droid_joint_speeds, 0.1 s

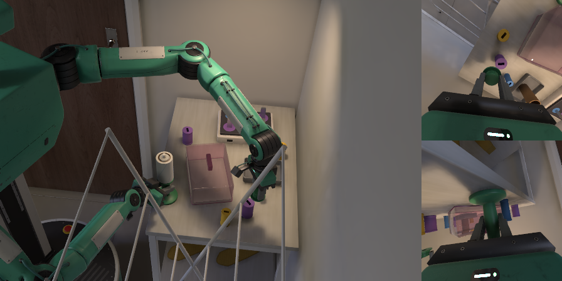R joints 59 4 -101 94 -156 23 -142, 417 287 54, 12 87 -48, -99 14 0, 29. L joints 90 42 -102 70 94 -78 77, 721 355 155, 1 0 -100, -76 65 -1, 31. Torso joints 658. Base. Camera 1033 -545 1334, -33 61 -72, 86 51 3

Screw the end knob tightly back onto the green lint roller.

[0.04, 0.01, 0.01, 0.04, 0.03, 0.03, 0.01, 0.99, 0.32, 0.41, -0.03, 0.93, -0.01, -0.18, 1.05, 0.81, -0.022, 0.000, 0.000, 0.00]
